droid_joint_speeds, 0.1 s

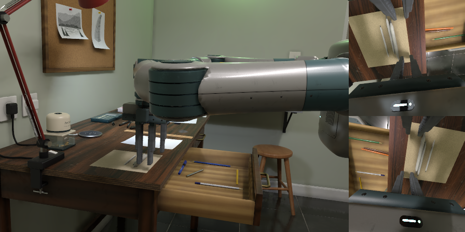R joints 90 20 -93 90 90 -88 -19, 630 -46 782, 0 0 -100, 100 0 0, 21. L joints 85 25 -85 93 86 -93 -22, 631 88 783, 0 -1 -100, -100 0 0, 21. Torso joints 540. Base. Camera 363 920 1072, 21 -96 -18, -97 -22 5

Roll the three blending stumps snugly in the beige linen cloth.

[-0.12, 0.02, -0.01, 0.00, -0.09, 0.13, -0.01, 0.83, -0.11, 0.01, -0.05, -0.01, -0.10, 0.09, -0.02, 0.84, -0.001, 0.000, 0.000, 0.00]
